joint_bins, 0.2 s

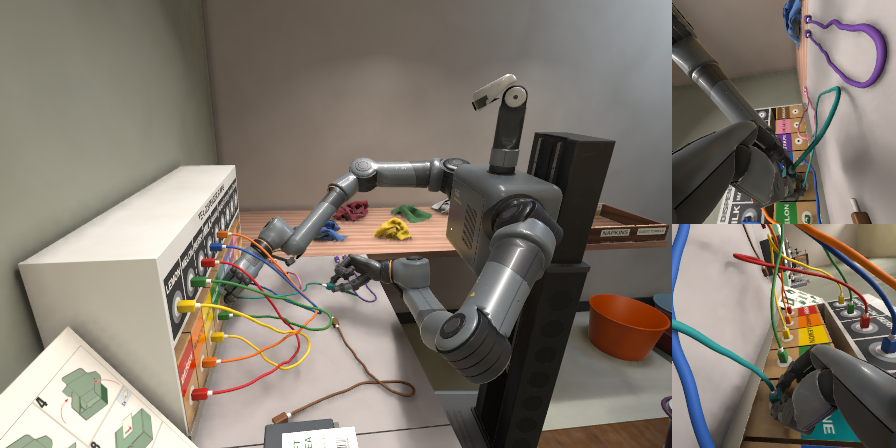R joints 88 31 -107 67 54 4 5, 753 83 74, 66 12 -74, 2 98 18, 3, tips 17 32 123, 24 56 124, 6 45 63, -14 43 56. L joints 44 56 -90 132 -41 -73 43, 470 56 92, 86 27 -43, -43 85 -32, 1, tips 16 -35 123, 25 -60 124, 6 -45 64, -14 -43 56. Torso joints 553. Base. Camera 480 913 567, -1 -94 -33, -100 1 1

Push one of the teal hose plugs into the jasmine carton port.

139 117 98 112 134 154 145 0 128 128 128 128 128 128 128 128 128 128 128 128 128 128 128 127 128 129 128 0 128 128 128 128 128 128 128 128 128 128 128 128 128 128 128 128
